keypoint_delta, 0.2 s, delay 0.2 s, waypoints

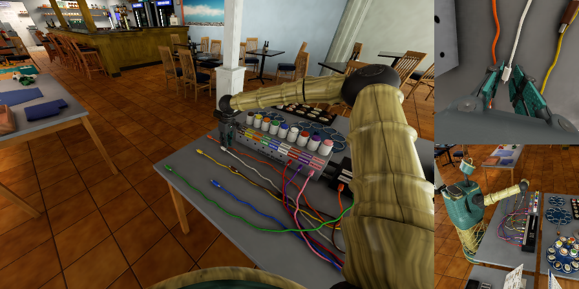R 51 545 703, 0 100 0, -74 0 -68, 22. Base. Camera 1425, 0 62 78, 100 0 0

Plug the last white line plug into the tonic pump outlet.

R497532497498501495504501502 B501500500
